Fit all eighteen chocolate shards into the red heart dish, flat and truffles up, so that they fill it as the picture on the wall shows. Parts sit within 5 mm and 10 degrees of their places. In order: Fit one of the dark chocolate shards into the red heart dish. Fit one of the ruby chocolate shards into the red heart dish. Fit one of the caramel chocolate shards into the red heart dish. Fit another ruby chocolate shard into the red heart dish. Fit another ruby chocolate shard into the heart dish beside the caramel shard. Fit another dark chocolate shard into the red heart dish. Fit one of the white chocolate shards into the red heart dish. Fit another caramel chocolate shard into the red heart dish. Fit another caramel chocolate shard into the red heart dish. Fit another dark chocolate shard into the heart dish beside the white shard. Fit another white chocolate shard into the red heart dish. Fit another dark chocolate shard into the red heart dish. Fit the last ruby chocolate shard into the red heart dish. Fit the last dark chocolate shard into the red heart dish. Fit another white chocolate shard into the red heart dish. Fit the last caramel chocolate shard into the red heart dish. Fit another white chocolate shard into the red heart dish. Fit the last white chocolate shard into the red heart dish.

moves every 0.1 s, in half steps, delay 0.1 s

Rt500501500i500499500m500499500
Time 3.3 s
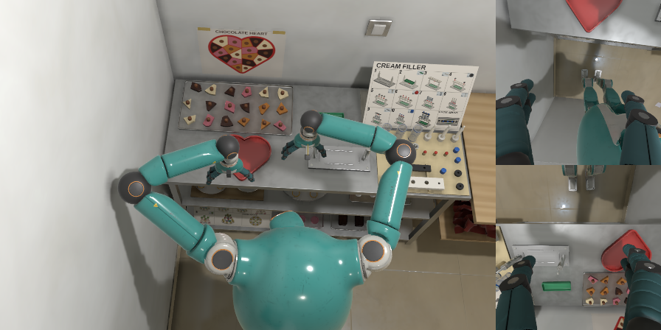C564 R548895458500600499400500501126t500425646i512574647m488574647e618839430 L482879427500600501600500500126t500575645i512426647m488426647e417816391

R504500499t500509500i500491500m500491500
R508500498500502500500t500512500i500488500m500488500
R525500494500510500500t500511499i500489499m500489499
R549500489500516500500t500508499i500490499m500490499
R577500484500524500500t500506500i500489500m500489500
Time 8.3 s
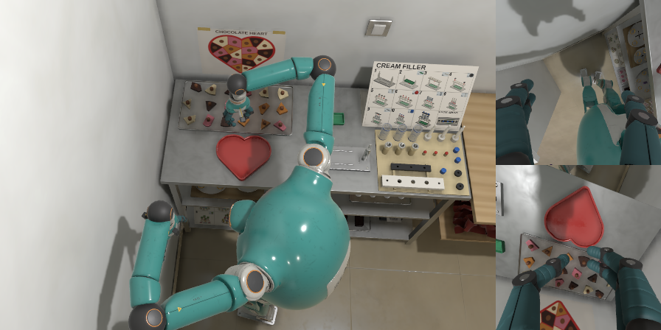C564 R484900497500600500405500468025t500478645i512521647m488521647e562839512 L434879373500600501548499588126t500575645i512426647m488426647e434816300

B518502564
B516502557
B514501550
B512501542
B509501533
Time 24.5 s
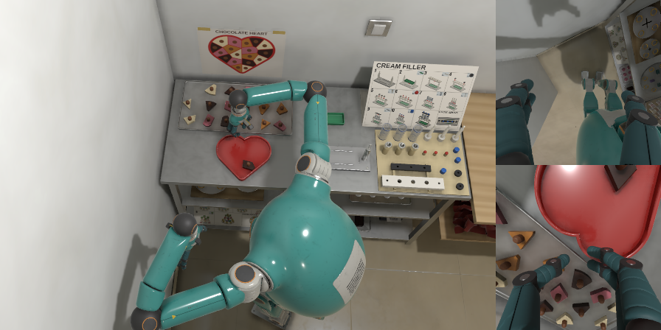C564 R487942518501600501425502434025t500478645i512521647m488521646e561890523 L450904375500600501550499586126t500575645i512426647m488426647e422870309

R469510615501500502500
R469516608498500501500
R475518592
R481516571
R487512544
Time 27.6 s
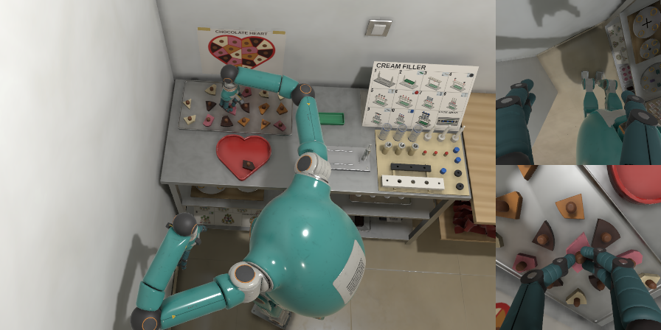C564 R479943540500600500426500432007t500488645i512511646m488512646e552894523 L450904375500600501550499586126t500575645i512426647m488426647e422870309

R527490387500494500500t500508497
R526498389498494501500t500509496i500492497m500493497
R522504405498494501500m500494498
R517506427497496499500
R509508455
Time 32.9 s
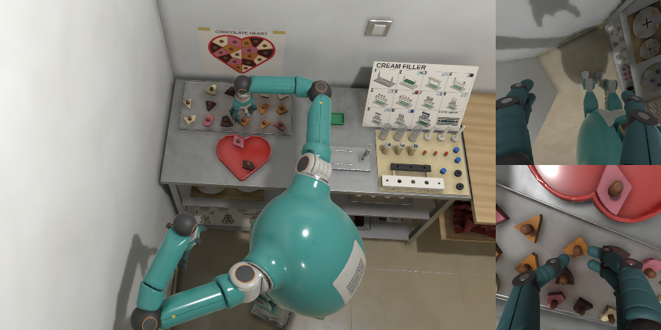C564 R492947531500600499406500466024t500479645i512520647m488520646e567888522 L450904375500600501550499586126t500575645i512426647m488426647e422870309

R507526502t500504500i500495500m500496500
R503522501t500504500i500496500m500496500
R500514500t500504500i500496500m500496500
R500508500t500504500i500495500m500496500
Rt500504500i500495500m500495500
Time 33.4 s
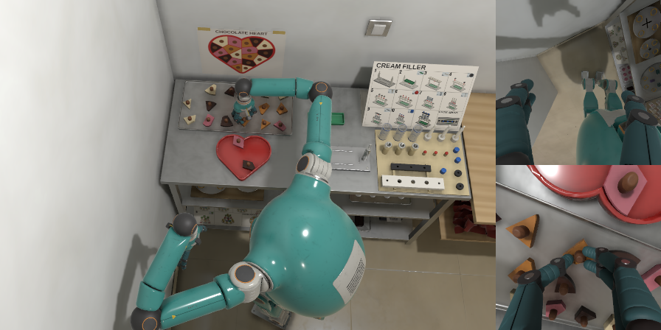C564 R493952531500600499406500466011t500485645i512513647m488514646e568890522 L450904375500600501550499586126t500575645i512426647m488426647e422870309

Rt500499500i500501500
Ri500501500m500495500
R500500500t500501500i500499500m500500499
R500494500t500505499i500496499m500499499
R499486498502498499500t500508497i500493498m500496498
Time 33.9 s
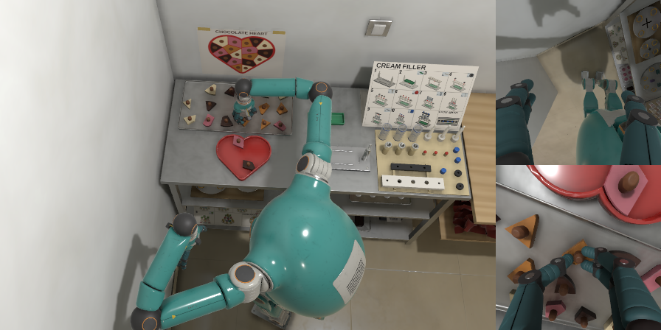C564 R493952531500600499406500466009t500485646i512512647m488511646e568890522 L450904375500600501550499586126t500575645i512426647m488426647e422870309

R501474491502492499500t500506498i500494498
R504466480500482500500t500506498m500495498
R506462458498462501500i500494498
R510464438500444500500
R515472422500430500500t500507498
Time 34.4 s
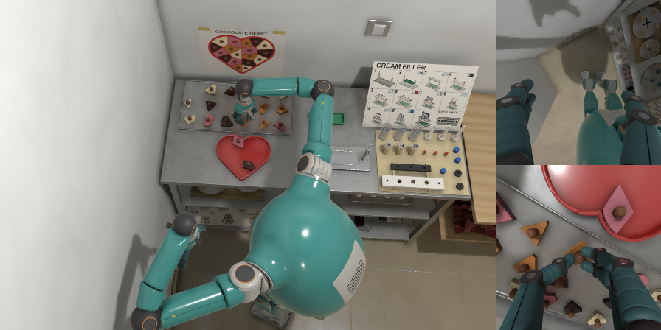C564 R494944524500600500415500447007t500487645i512512647m488510646e569886521 L450904375500600501550499586126t500575645i512426647m488426647e422870309

R517482415499422498500t500507497i500493497
R514492424497428499500t500508497i500492497m500495499e508486498
R510502440497444499500t500508496m500494498e502494499
R507508462499466498500t500509497i500491497e498500501
R502510480500482500500
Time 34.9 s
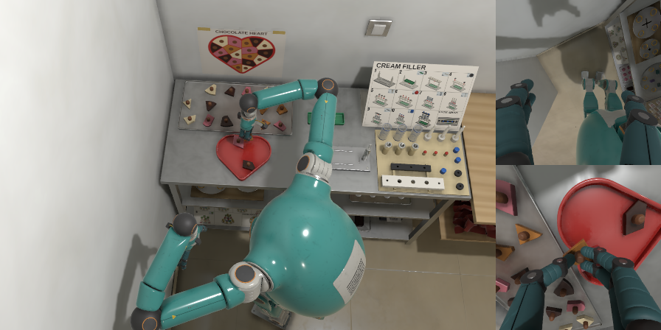C564 R498942505500600500463500407006t500487645i512512647m488510646e571882521 L450905375500600501550499586126t500575645i512426647m488426647e422870309

R500506494
R501506497
hold
hold
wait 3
R498508501497502497500
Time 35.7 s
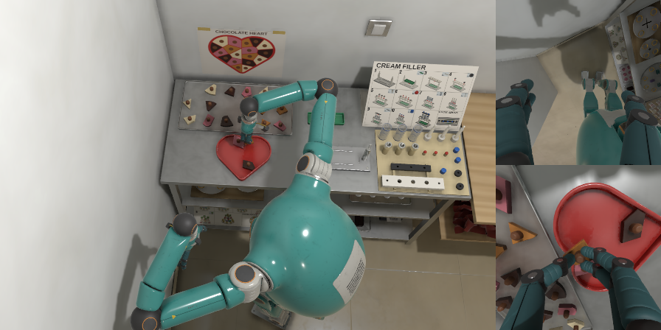C564 R498943504500600500465500406006t500487646i512512647m488510646e572882521 L450904375500600501550499586126t500575645i512426647m488426647e422870309

R496516501494506495500
R496522499
R497522499
R500518500
R500516500
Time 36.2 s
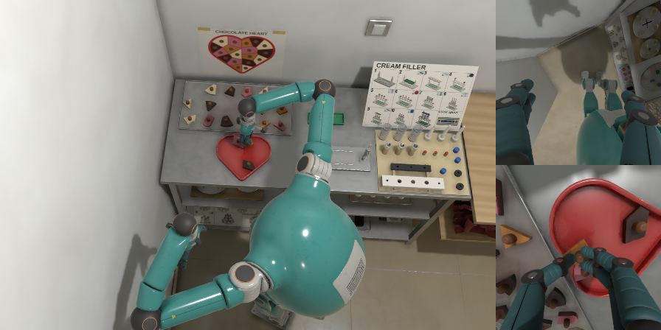C564 R498948503502600498463498407006t500487646i512512647m488510646e570886521 L450904375500600501550499586126t500575645i512426647m488426647e422870309

R500514500
R498512501
R498508501
R499506503
hold
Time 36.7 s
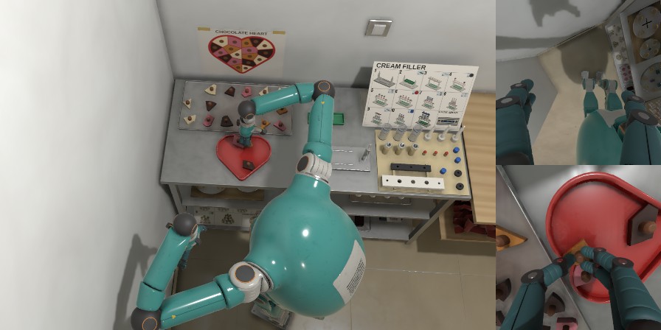C564 R497951504502600498463499407006t500487646i512512647m488510646e570887521 L450904375500600501550499586126t500575645i512426647m488426647e422870309

hold
Rt500509496i500490496m500495499
hold
R500500500t500507497i500493497m500497499
R500502500t500502499i500497499m500499499
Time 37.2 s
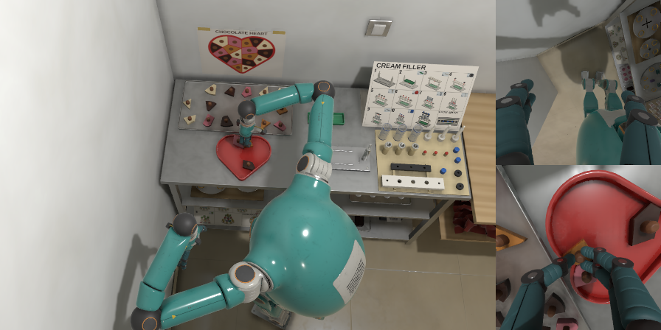C564 R497951504502600498463499407006t500488645i512512647m488510647e570887521 L450904375500600501550499586126t500575645i512426647m488426647e422870309

Rt500499500i500501500m500501499
Rt500498500i500502500m500502500
Rt500497500i500503500m500503500
R500494500t500496500i500504500m500504500
R500486500t500493500i500508500m500509500
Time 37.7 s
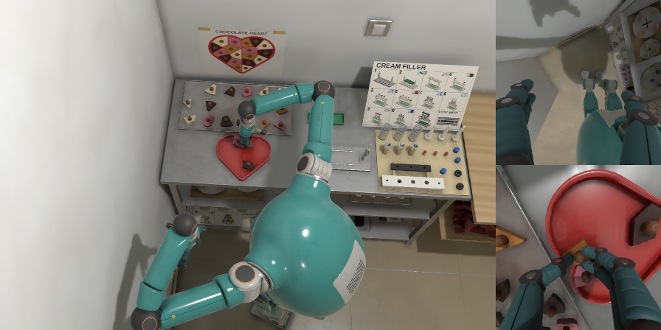C564 R497951504502600498463499407012t500484646i512514647m488513646e570887521 L450904375500600501550499586126t500575645i512426647m488426647e422870309

R500478500
R503472501i500504500
R516470510500498500500
R534472521500496500500
R562482537500494500500
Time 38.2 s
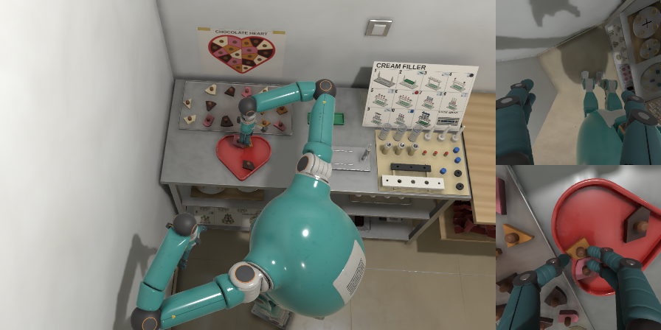C564 R499945505501600498463499407026t500478646i512521647m488521646e571884521 L450905375500600501550499586126t500575645i512426647m488426647e422870309

R583492551500494500500
R599502561503492501500
R603508566503492501500
R592510559503494501500
R571512546503494501500
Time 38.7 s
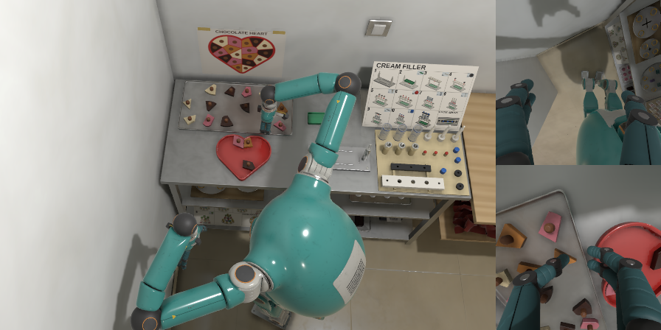C564 R524944521501600499469500405026t500478646i512521647m488521646e588850503 L450904374500600501550499586126t500575645i512426647m488426647e422870309

R545510528
R521506514
R508504504
hold
R500500500
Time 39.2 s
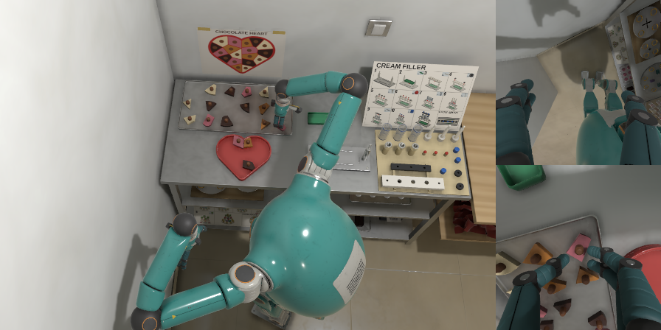C564 R532947526500600500471500404026t500478646i512521647m488521646e589847500 L450904375500600501550499586126t500575645i512426647m488426647e422870309

hold
R500500500
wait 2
R502512499t500505500i500494500m500496501
R503524501
R503526501t500505500i500494499m500495500
R501522502t500505500i500493500m500494500
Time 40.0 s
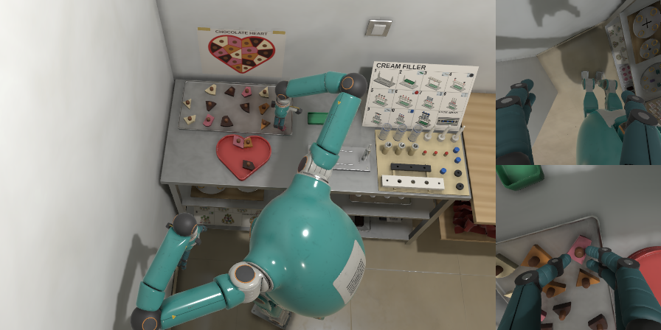C564 R532949526500600500471500404019t500481646i512517647m488519647e589848501 L450904375500600501550499586126t500575645i512426647m488426647e422870309

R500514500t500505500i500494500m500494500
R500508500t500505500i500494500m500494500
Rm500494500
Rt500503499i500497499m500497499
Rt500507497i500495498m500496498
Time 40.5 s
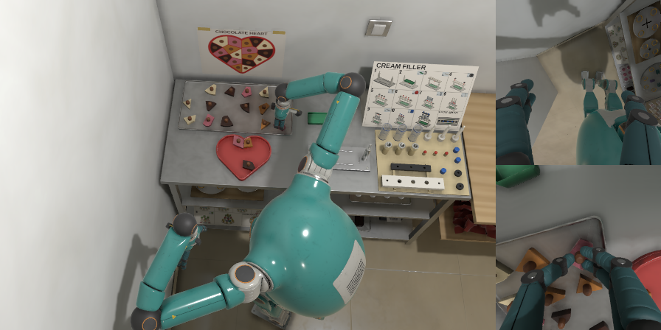C564 R532952526500600500471500404008t500486646i512511647m488512647e588850502 L450904375500600501550499586126t500575645i512426647m488426647e422870309

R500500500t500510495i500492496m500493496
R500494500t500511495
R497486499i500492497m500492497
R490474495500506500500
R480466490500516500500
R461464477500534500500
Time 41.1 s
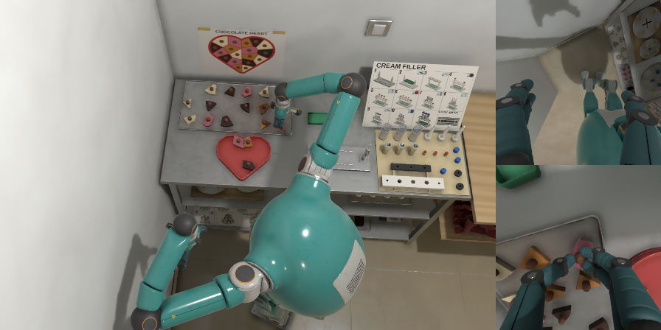C564 R531948525500600500468500405005t500488645i512510647m488511647e589848501 L450904375500600501550499586126t500575645i512426647m488426647e422870309

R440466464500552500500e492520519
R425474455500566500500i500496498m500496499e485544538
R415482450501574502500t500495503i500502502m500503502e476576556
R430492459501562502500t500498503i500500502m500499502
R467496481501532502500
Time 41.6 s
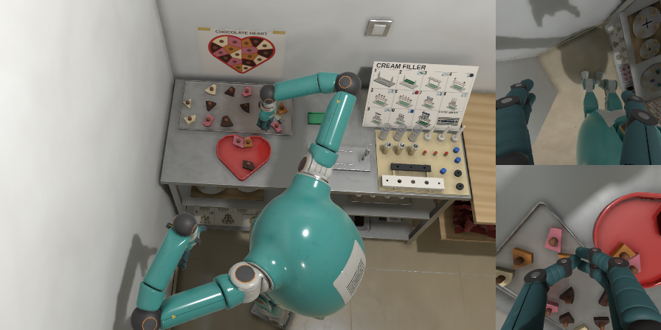C564 R515941515501600500428501431000t500494643i512505645m488505645e585858509 L450904375500600501550499586126t500575645i512426647m488426647e422870309

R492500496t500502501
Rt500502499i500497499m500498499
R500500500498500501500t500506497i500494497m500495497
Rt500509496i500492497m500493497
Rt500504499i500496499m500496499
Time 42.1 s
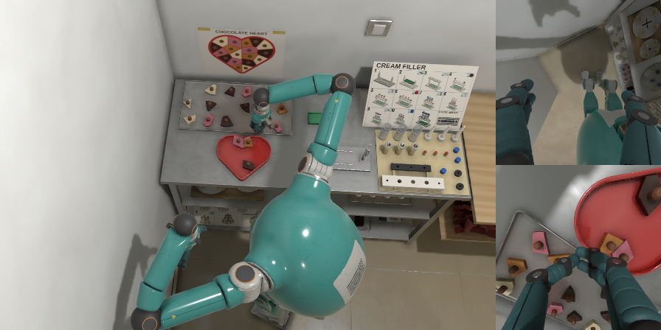C564 R511941513500600500419500442000t500494645i512504646m488504646e583864512 L450904375500600501550499586126t500575645i512426647m488426647e423870309

R503500501t500501500i500499500m500499500
R508502504500498500500t500495500i500505500m500505500
R521508512500496500500t500488500i500513500m500513500
R543512524500490500500t500485501i500517500m500517501
R562512535500486500500t500488501
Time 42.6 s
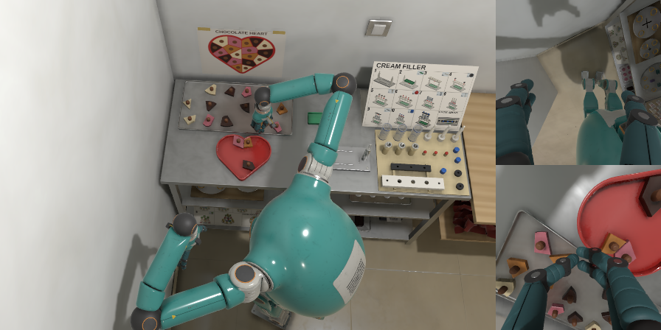C564 R513942514500600500420500441000t500490645i512507646m488508646e584860511 L450904375500600501550499586126t500575645i512426647m488426647e423870309

R568512541500486500500
R563512539500488500500m500503500
R542510526500492500500
R521506512500494500500
hold
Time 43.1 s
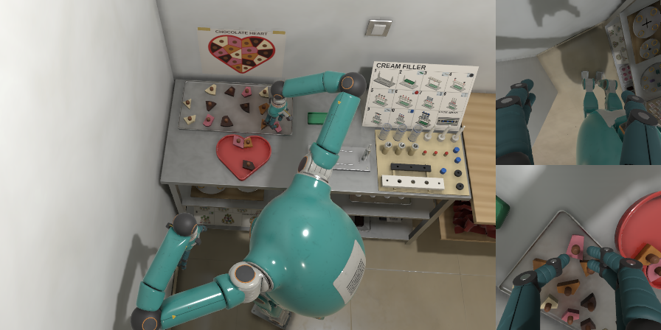C564 R529945524499600500427499432025t500478646i512521647m488521647e589847501 L450904375500600501550499586126t500575645i512426647m488426647e423870309

R503500501501500497500
R500500500
R500502500500500500500
hold
hold
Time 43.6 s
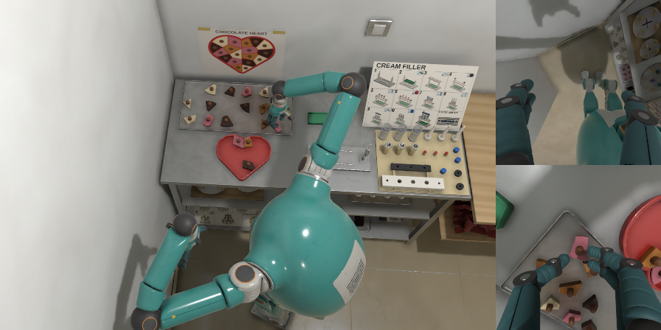C564 R529945524500600500427500431026t500478646i512521647m488521647e589847501 L450904375500600501550499586126t500575645i512426647m488426647e423870309

R498514501t500502500i500498500m500498500
R497528503t500505500i500495500m500495500
R499532503t500505500m500495500
R500528500t500505500i500495500m500495500
R500518500t500505500i500495500m500494500
